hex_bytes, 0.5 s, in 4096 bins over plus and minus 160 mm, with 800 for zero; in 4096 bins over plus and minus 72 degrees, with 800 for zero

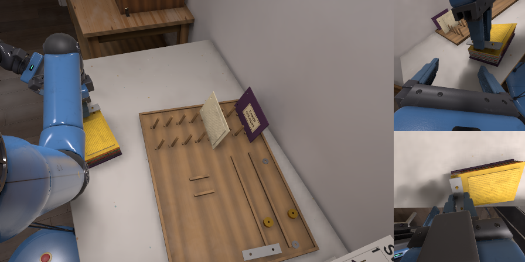R -265 681 535, -1 100 1, 53 1 -85, 23. L -324 677 624, 91 37 -18, -36 49 -79, 94. Base. Camera 758, 9 81 58, 99 -11 0

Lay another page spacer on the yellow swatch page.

8027FF8B3800800800FFF800800800800800800000800800800
